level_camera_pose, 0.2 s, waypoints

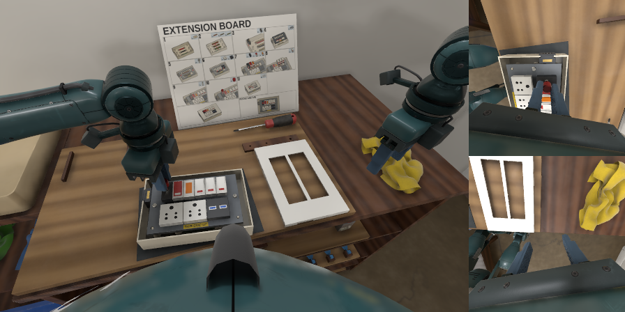R 299 345 291, 1 100 0, 87 0 49, 60. L -149 393 276, 0 100 -1, 11 1 99, 17. Base. Head 0 49. Camera 506, 0 75 66, 100 0 0
R575586323501600500587500549060 L463598319500600499511501599017 B500500500 E500500

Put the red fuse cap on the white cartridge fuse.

R575586323501600500587499550060 L463599319500600499511501599000
